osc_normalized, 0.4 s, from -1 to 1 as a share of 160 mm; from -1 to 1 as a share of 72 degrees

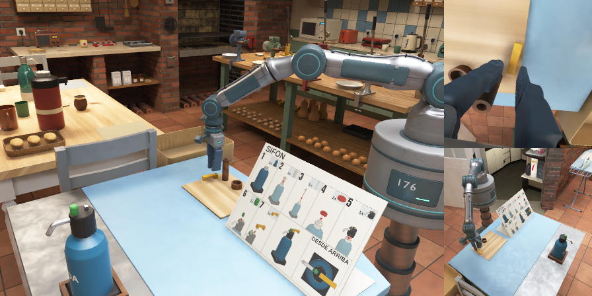R 251 -704 861, 0 0 -100, -52 -86 0, 26. Base. Camera 1308 25 1496, -77 -50 -40, -55 83 3

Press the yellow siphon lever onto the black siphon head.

[0.005, 0.005, -0.040, 0.000, 0.000, 0.000, 0.42, 0.000, 0.000, 0.000]
